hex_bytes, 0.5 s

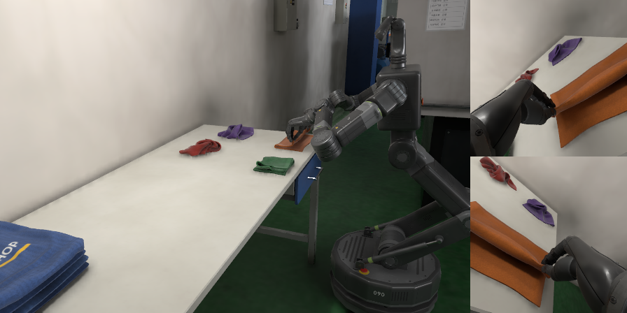R 364 552 2003, -23 97 12, -86 -26 43, 0, tips 16 41 125, 23 53 127, 7 52 126, -12 47 122, -28 49 109. L 262 550 1797, -23 97 12, 86 26 -44, 0, tips 18 -42 125, 22 -54 127, 5 -50 126, -12 -47 122, -28 -48 109. Base. Camera 1405, -1 33 94, 100 3 0

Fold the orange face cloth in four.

80569F8DA8988017E4FFF8008008008008008008008008008008008008008008007F59658D276680A7F6FFF800800800800800800800800800800800800800800800800800800
